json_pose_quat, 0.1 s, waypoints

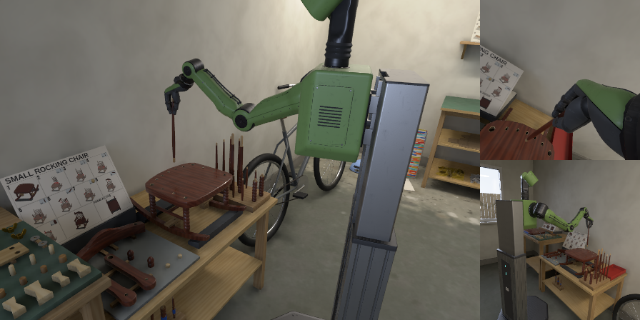R 708 -306 472, 6 -2 -100, 93 -36 6, 0, tips 16 37 125, 24 51 125, 7 54 125, -10 41 59. Base. Camera 17 917 838, 27 -88 -39, -95 -31 3
{"arm": {"position": [0.708, -0.306, 0.472], "rotation": [0.027, 0.823, 0.567, 0.019], "gripper": 0.000, "thumb": [0.016, 0.037, 0.125], "index": [0.024, 0.051, 0.125], "middle": [0.007, 0.054, 0.125], "ring": [-0.010, 0.041, 0.059]}, "base": [0.000, 0.000, 0.000]}

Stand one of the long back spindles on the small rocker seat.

{"arm": {"position": [0.739, -0.261, 0.462], "rotation": [0.029, 0.784, 0.620, 0.023], "thumb": [0.016, 0.043, 0.123], "index": [0.024, 0.049, 0.124], "middle": [0.006, 0.050, 0.123]}, "base": [0.000, 0.000, 0.001]}
